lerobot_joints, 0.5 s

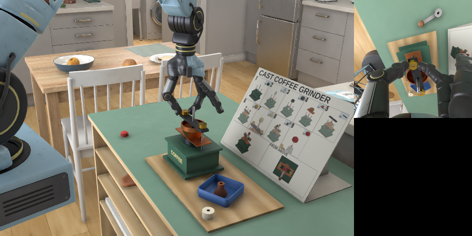R joints -16 38 2 101 -2 40 49, 700 208 970, 0 0 -100, 88 -48 0, 18, tips 0 -21 175, 30 108 170, 0 20 178, -30 107 170. Torso joints 566. Camera -69 -703 1445, 58 71 -39, 78 -63 0
{"j1.pos": -16.4, "j2.pos": 38.4, "j3.pos": 2.1, "j4.pos": 101.5, "j5.pos": -2.0, "j6.pos": 40.4, "j7.pos": 48.5, "grip.pos": 12, "thumb_x.pos": 0.0, "thumb_y.pos": -21.4, "thumb_z.pos": 175.0, "index_x.pos": 30.3, "index_y.pos": 107.9, "index_z.pos": 170.1, "middle_x.pos": 0.0, "middle_y.pos": 20.1, "middle_z.pos": 177.5, "ring_x.pos": -30.3, "ring_y.pos": 107.0, "ring_z.pos": 169.8, "t1.pos": 566.4}

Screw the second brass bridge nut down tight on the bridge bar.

{"j1.pos": -23.5, "j2.pos": 38.4, "j3.pos": -7.2, "j4.pos": 101.7, "j5.pos": 6.6, "j6.pos": 40.2, "j7.pos": 77.3, "grip.pos": 11, "thumb_x.pos": 0.0, "thumb_y.pos": -21.8, "thumb_z.pos": 175.2, "index_x.pos": 30.3, "index_y.pos": 107.3, "index_z.pos": 169.9, "middle_x.pos": 0.0, "middle_y.pos": 20.6, "middle_z.pos": 177.5, "ring_x.pos": -30.3, "ring_y.pos": 106.1, "ring_z.pos": 170.4, "t1.pos": 566.4}
